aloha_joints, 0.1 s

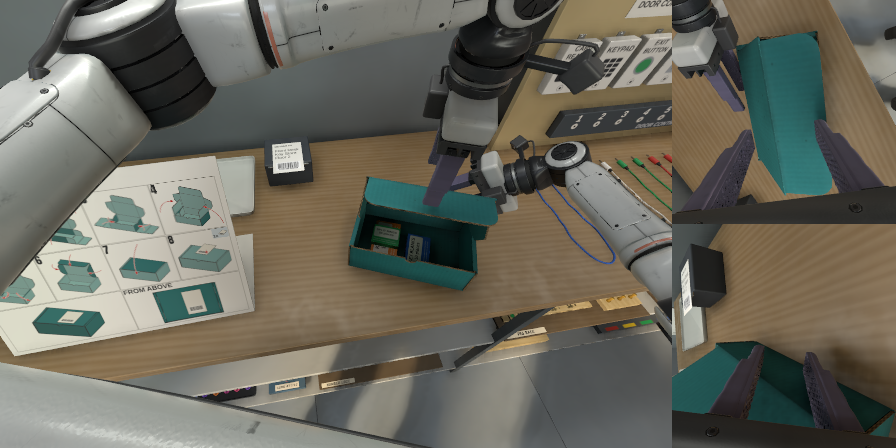R joints 57 24 -49 43 101 -72 5, 622 -118 59, 11 76 -64, -5 -64 -77, 46. L joints 97 -3 -83 71 84 -95 -21, 499 -81 244, 17 -1 -98, -98 8 -17, 70. Torso joints 392. Base. Head 10 52. Camera 144 13 554, 61 11 -79, 17 -98 0
[1.685, -0.059, -1.448, 1.232, 1.475, -1.656, -0.367, 0.55, 0.990, 0.413, -0.851, 0.754, 1.763, -1.260, 0.094, 0.36, 0.392, 0.000, 0.000, 0.000, 0.174, 0.908]

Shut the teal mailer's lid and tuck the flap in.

[1.662, -0.052, -1.461, 1.248, 1.458, -1.639, -0.357, 0.55, 0.970, 0.419, -0.852, 0.789, 1.758, -1.242, 0.110, 0.36, 0.392, 0.000, 0.000, 0.000, 0.172, 0.906]
